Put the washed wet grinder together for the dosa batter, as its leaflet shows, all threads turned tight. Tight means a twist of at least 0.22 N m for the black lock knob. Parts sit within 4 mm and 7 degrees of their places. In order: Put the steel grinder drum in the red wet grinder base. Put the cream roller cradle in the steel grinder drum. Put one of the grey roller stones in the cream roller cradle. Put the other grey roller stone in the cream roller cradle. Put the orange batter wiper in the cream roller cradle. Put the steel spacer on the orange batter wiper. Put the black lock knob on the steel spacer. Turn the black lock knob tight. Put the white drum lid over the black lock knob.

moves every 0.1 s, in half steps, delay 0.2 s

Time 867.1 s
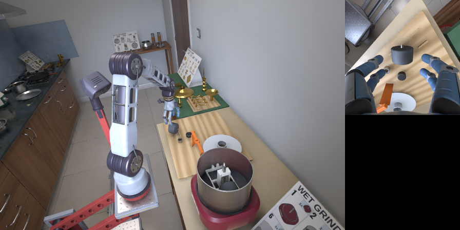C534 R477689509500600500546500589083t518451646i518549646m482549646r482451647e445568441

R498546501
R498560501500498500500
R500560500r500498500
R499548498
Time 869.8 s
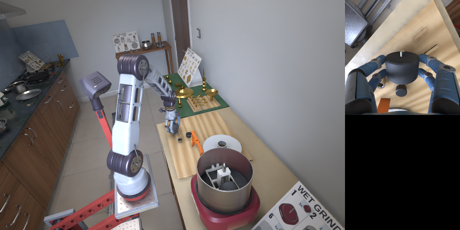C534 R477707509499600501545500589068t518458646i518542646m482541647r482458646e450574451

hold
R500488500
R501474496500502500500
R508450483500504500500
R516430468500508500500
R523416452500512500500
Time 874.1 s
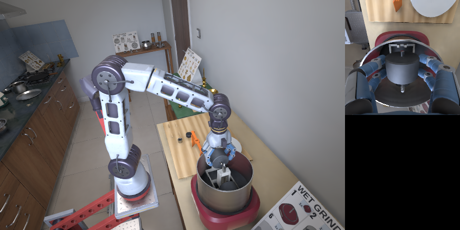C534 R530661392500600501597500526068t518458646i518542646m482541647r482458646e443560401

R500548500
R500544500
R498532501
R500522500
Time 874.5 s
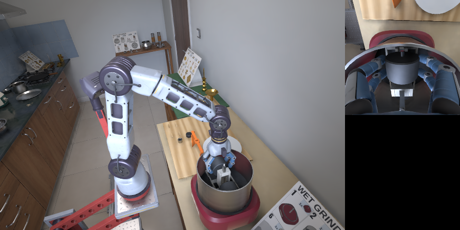C534 R531673392500600501597500526068t518458646i518542646m482541647r482458646e449562400

R500516500
R500514500
R500510500
R500508500
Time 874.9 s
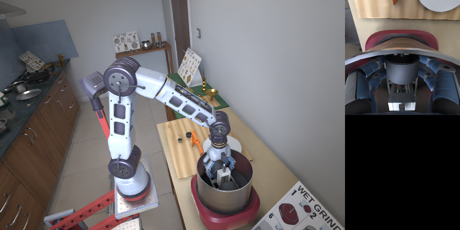C534 R530679392500600501597500526068t518458646i518542646m482541647r482458646e453562400

hold
hold
hold
R500500500t500519497i500471494m500472494r500528495
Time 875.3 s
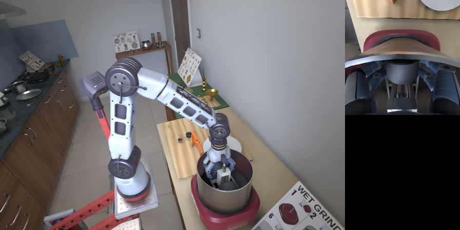C534 R530681392500600501597500526068t518458646i518542646m482541647r482458646e454563399

Rt500501500i500500501m500500501r500500501
R500500500501500502500t500499500i500501500m500501500r500499500
hold
Rt500499500
Ri500500499m500500499r500499500
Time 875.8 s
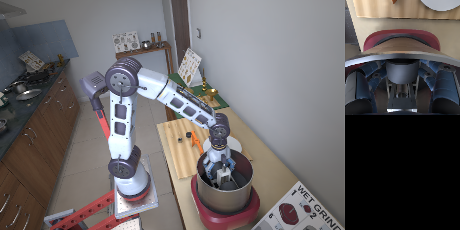C534 R531681392500600501597500526072t518457646i518544647m482543647r482456647e454563399

Rt500498500i500502500m500502500r500498500
hold
hold
hold
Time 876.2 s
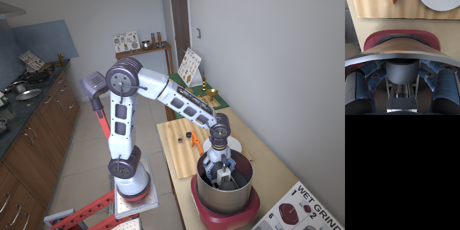C534 R531681392500600501597500526074t518455646i518544646m482544646r482455647e454563399

hold
Rt500497500i500503500m500504500r500497500
Ri500504500
Rt500497500i500503500r500497500
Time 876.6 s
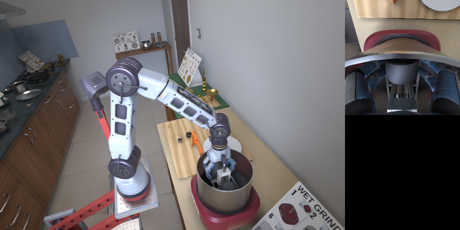C534 R530681392499600501597500526077t518454646i518546647m482546647r482453647e454563399

Rr500499500
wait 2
R500488500
R500474500
R500454500
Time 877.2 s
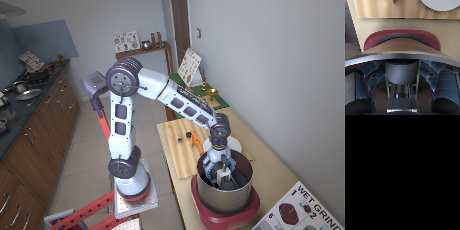C534 R530681392499600501597500526083t518450646i518549647m482549647r482450647e454563399

R500438500
R500426500
R500424500
R498426501
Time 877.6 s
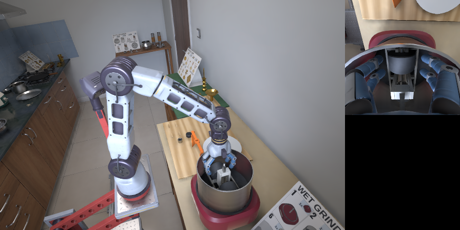C534 R530674392500600501597500526083t518450646i518549647m482549647r482450647e449562400

R498432501
R498446509
R493458521
R485472548500502500500
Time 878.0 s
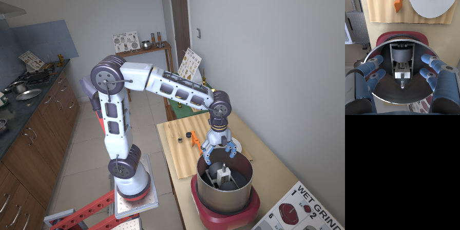C534 R530657392500600501597500526083t518450646i518549647m482549647r482450647e442560401

R477484573
R474506589500502500500
R471528594500502500500
R471544594
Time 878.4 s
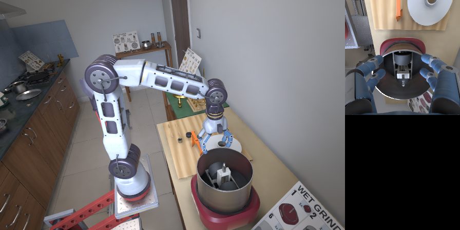C534 R527649402500600501597500525083t518450646i518549647m482549647r482450647e436559403

R472556589502504499500
R474566584
R475570580
R479570571500502500500
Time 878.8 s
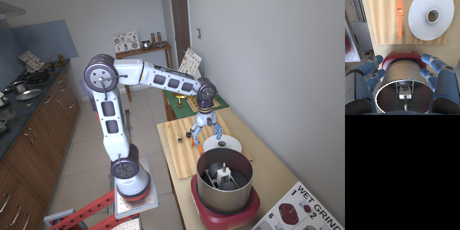C534 R521658422500600500597500523083t518450646i518549647m482549647r482450647e435559404

R480566560
R484558546502502499500
R489546534
R494530523
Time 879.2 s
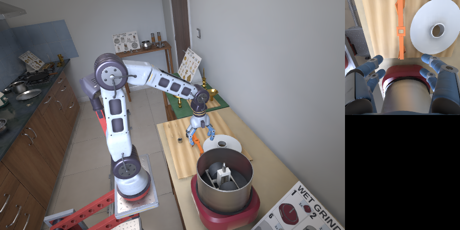C534 R516673437500600499598500521083t518450646i518549647m482549647r482450647e441560408

R496518514
R498508507
hold
R500500500
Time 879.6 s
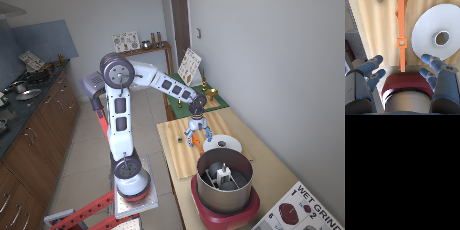C534 R514680442500600500598500521083t518450646i518549647m482549647r482450647e444561411

hold
hold
R500512500501502502500t500505500i500497500m500497500r500503500
R502524499t500508500i500493500m500493500r500507500
R502536499t500511500i500490500m500490500r500510500
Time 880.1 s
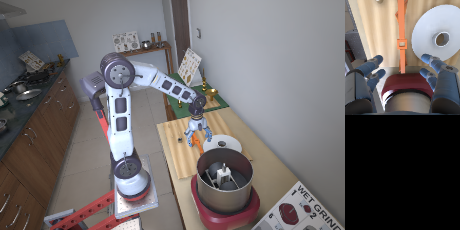C534 R514680443500600500598500521083t518450646i518549647m482549647r482451647e445561411

R500540500t500509500i500488500m500489500r500511500
R500534500t500508500i500488500m500488500r500512500
R500522500t500508500i500488500m500488500r500512500
R500510500t500510500i500489500m500489500r500512500
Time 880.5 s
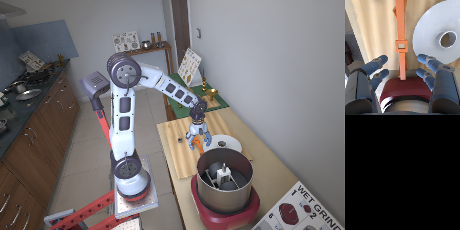C534 R514687443499600500598501520064t518461646i518540647m482540647r482459647e450562413

Rt500504500i500495500m500495500r500505500
Rt500505500i500496500m500496500r500505500
Ri500496499m500495499r500505499
Rt500511497i500483495m500483495r500517495
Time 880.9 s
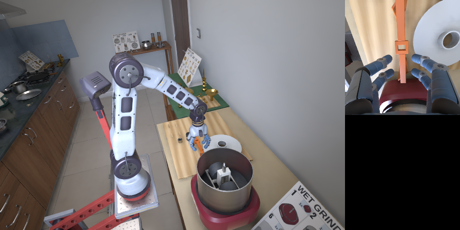C534 R514690443500600500598500520041t518471646i518528647m482528647r482472647e452563414

Rt500501500i500499500m500499500r500501500
Rt500500501i500501501m500501501r500499501
Rt500500501i500503502m500503502r500497502
Rt500504501i500497501m500497501r500503501
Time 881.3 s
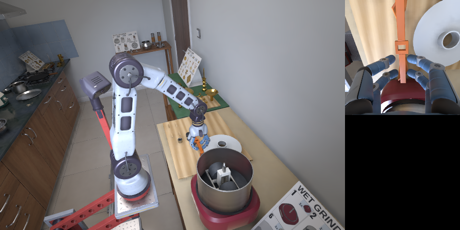C534 R514690443500600500598500520027t518477645i518520645m482520645r482481645e451563414

hold
Rt500504500i500496500m500495500r500504500
Rt500505500i500495500m500495500r500505500
Rt500505500i500495500m500495500r500505500
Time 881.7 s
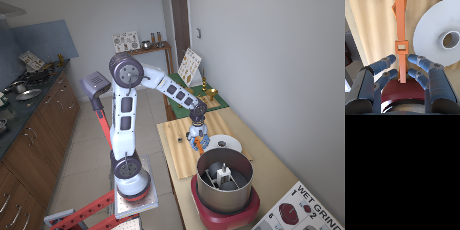C534 R514690443500600500598500520025t518479647i518519647m482520647r482481647e451563414

Rt500505500i500495500m500495500r500505500
Rt500505500i500495500m500495500r500505500
Rt500505500i500495500m500495500r500505500
Rt500501500i500499500m500498500r500501500
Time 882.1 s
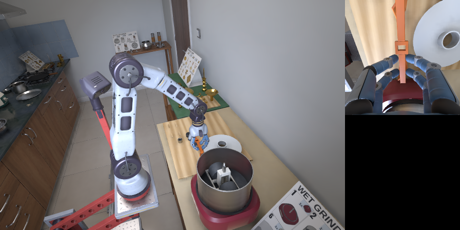C534 R514690443500600500598500520014t518485647i518514647m482515647r482486647e451563414

Rt500512494i500482491m500480491r500519491
Rt500524486i500465478m500464477r500535478
Rt500532479i500456466m500455465r500545466
Rt500529482i500459471m500459471r500541471
Rt500522488i500467480m500467480r500534480
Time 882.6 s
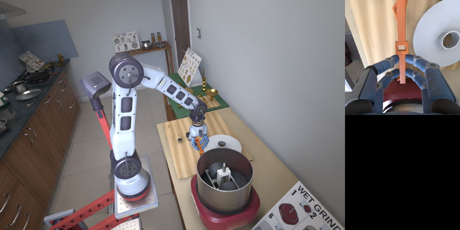C534 R514690443500600500598500520008t518488646i518512646m482512646r482488646e451563414

Rt500521489i500468481m500468481r500532481
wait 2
R500488500500498500500
R500472500500496500500
R500450500500488500500
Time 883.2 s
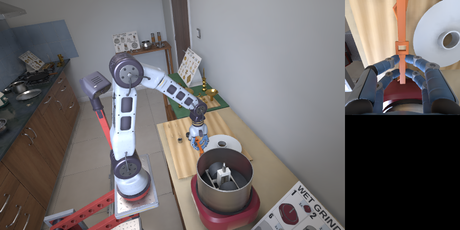C534 R514690443500600500598500520008t518488646i518512646m482511646r482488646e452563414

R501430498500480500500
R502410493500472500500
R505398488500466500500t500523487i500466479m500466479r500535479
R508392483500460500500t500526485i500462475m500462475r500538475
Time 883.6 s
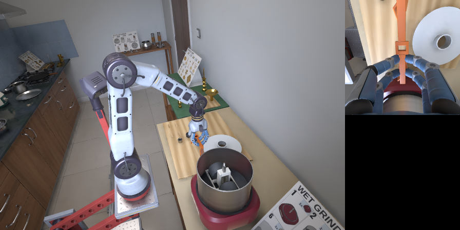C534 R514680443500600500596500529008t518488646i518512646m482511646r482488646e445561411

R510392478501458502500t500529483i500459471m500459471r500542471
R514396471499456502500t500530481i500457469m500458469r500543469
R517400466498454501500
R521404457498452501500
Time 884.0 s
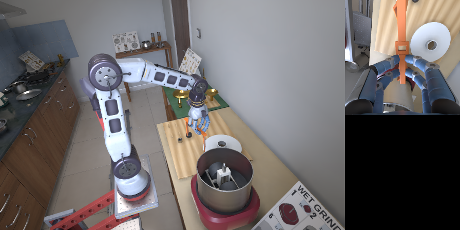C534 R516657439500600501584500555007t518489646i518512646m482511646r482488646e434559406

R524406447500452500500
R530416437500452500500
R534424430498452501500
R539438420499452502500
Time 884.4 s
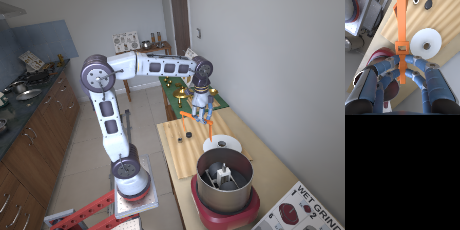C534 R520635430500600501559500581007t518489645i518512646m482511646r482488646e430559404

R541450413499452502500
R544464408498452501500
R545478404498454499500
R544496402498458501500
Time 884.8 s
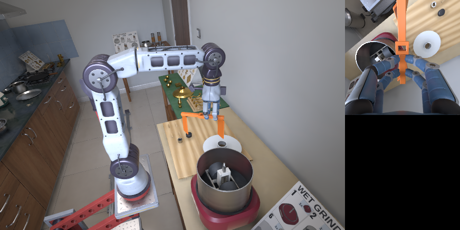C534 R529621413498600501527500596007t518489645i518512646m482511646r482488646e435559404

R545514404498460501500
R541536413498462501500
R533552428498466499500
R521566457498476499500
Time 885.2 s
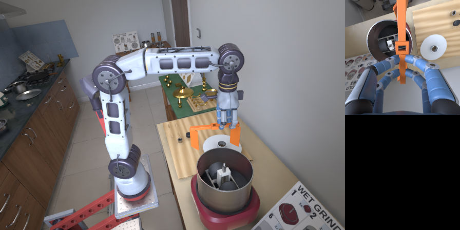C534 R538620392498600500494500600007t518489645i518512646m482511646r482488646e445561401

R510570483500488500500
R503572495500496500500
R500572500
R501564502
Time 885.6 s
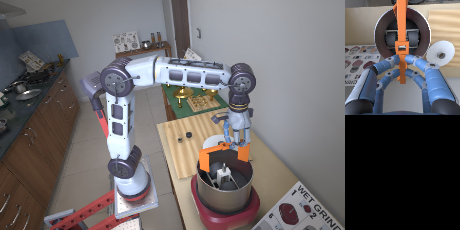C534 R543631381499600500477500597007t518489645i518512646m482511646r482488646e451562398

R500554500
R498538501
R500524500
Rt500527483i500459471m500460472r500540472
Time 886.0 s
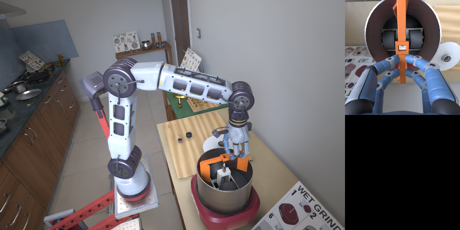C534 R544647381499600500476500597007t518489645i518512646m482511646r482488646e453563398

R500502500t500522488i500466479m500467480r500533480
Rt500521489i500467481m500468481r500532481
hold
hold
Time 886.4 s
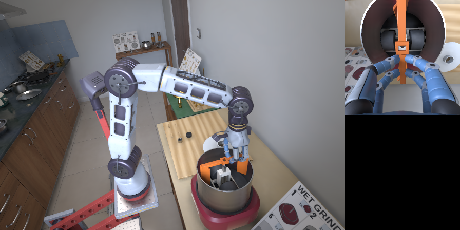C534 R544650381499600500476500597008t518489645i518512646m482511646r482488646e454563397

R498502501500498500500
R499504502
R501508502500498500500
R500514500
R500516500
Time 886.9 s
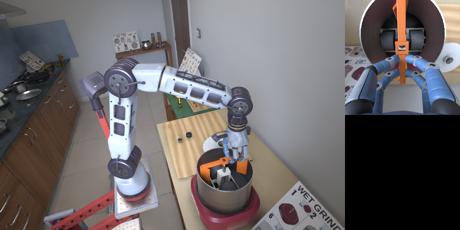C534 R543651381499600500475500597008t518488646i518512646m482511646r482488646e454563398

R500516500
R500518500
R500518500
R500516500
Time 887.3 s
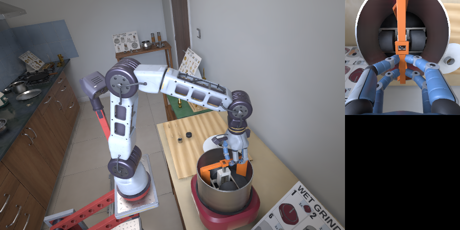C534 R543654381499600500474500597008t518488646i518512646m482511646r482488646e455563397

R500512500
R500506500
hold
hold
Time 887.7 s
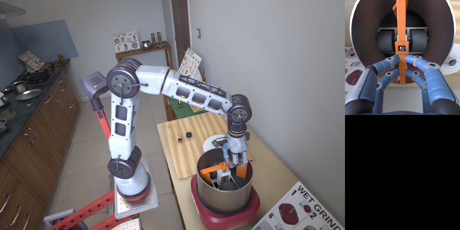C534 R543658381499600500474500597008t518488646i518512646m482511646r482488646e456563397

R500510500
R500518500
R500522500
R500520500
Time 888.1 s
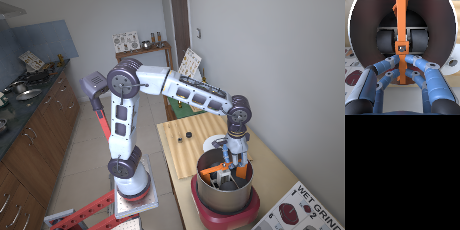C534 R543658381499600500474500597008t518488646i518512646m482511646r482488646e456563397

R500518500
R500512500
R500506500
hold
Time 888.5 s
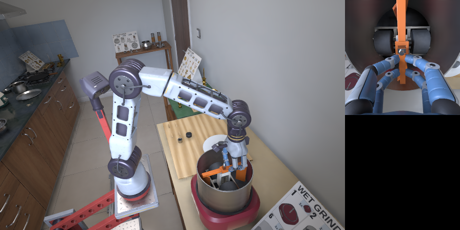C534 R543663381499600500474500597008t518488646i518512646m482511646r482488646e458564397

Ri500467480
Rt500524486i500463476m500464477r500536477
Rt500527484i500460472m500461473r500540473
Rt500522488i500466479m500467480r500534480
Rt500517492i500473485m500474486r500527486
Rt500506497i500490496m500490496r500510496
Rt500499500i500500501m500500501r500501500
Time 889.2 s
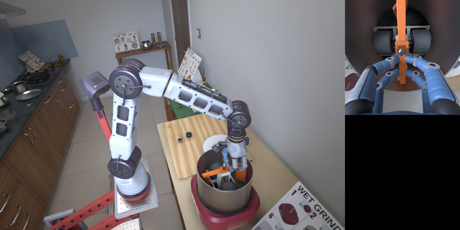C534 R543663381499600500474500597008t518488646i518512646m482511646r482488646e458564397

Ri500501500m500501500r500499500
hold
Rt500500499i500501499m500501499r500500499
R500500500t500498499i500503500m500502499r500498499
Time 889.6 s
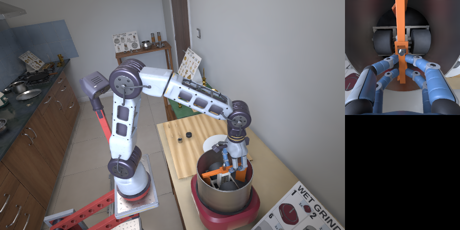C534 R543663381499600500474500597011t518486646i518513646m482513647r482486647e458564397

R500492500t500493500i500508501m500508500r500493500
R500478500t500488501i500513501m500513500r500488500
R500456500t500487501i500513501m500513501r500488501
R499438502i500510500m500510500r500490500
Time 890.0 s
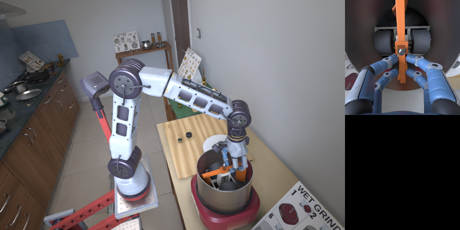C534 R543662381499600500474500597020t518481646i518518646m482518646r482482646e458564397

R496430507
R491434519500498500500r500497500
R479454543500496500500m500501500
R466476568
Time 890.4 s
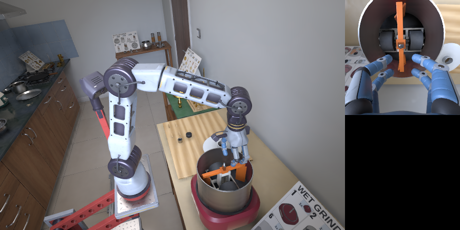C534 R543649383499600499474500597043t518471646i518529646m482529646r482471646e453563398

R458498585500496500500
R454514592500494500500
R454526592502494501500
R455532590502494501500
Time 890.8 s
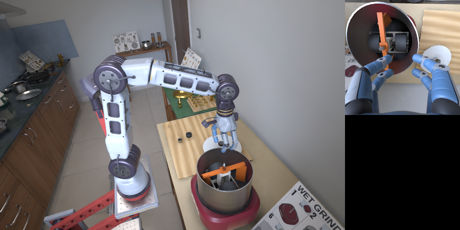C534 R536645395500600499472501596044t518470646i518530646m482530646r482470646e444561402

R457538589502494499500
R455540590502494499500
R457544588502494499500
R458546585502494499500
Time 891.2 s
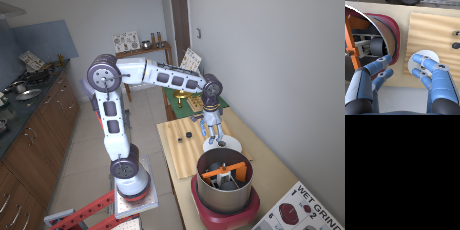C534 R525652418500600499467501594044t518470646i518530646m482530646r482470646e437560404

R458546585502494501500
R458548585502494501500
R458550585502494499500
R458552585500494500500
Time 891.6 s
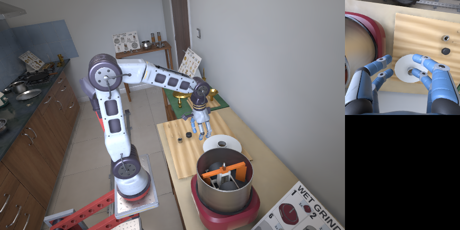C534 R516663437499600499463500593044t518470646i518530646m482530646r482470646e436559406

R459554583500494500500
R461554582502494499500
R461556580502494501500
R461558582502494501500
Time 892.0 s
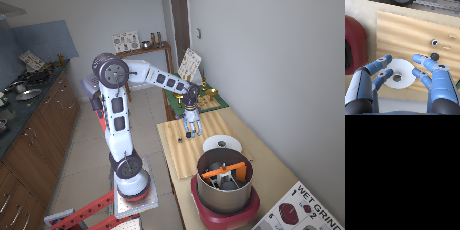C534 R506674455500600498459502591044t518470646i518530646m482530646r482470646e439560411

R463560580
R462562578502496499500
R466560570502494499500
R472556560
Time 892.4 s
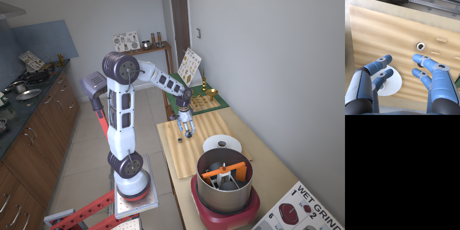C534 R498687472500600499455501590044t518470646i518530646m482530646r482470646e445562421

R478550546502498501500
R484542532502498501500
R491530519
R496520509502498499500
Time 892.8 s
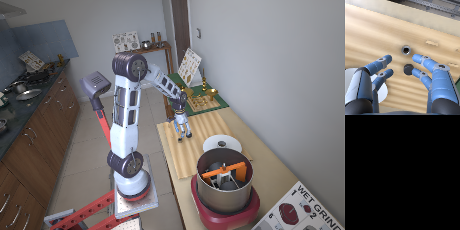C534 R492699484500600499453501588044t518470646i518530646m482530646r482470646e451566433

R499508502
hold
R500500500
hold
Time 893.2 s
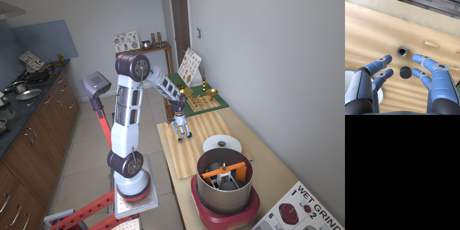C534 R491702486500600500452500588044t518470646i518530646m482530646r482470646e453568437

hold
R500508500
R498516501
R498528501
R498536499
R500538500
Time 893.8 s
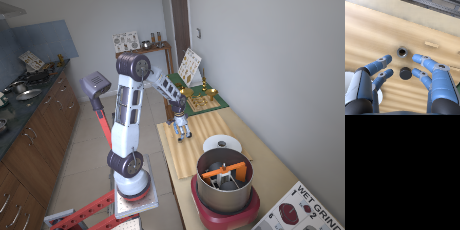C534 R491703486500600500452500588044t518470646i518530646m482530646r482470646e453569438

R500532500
R500522500
R500514500
hold
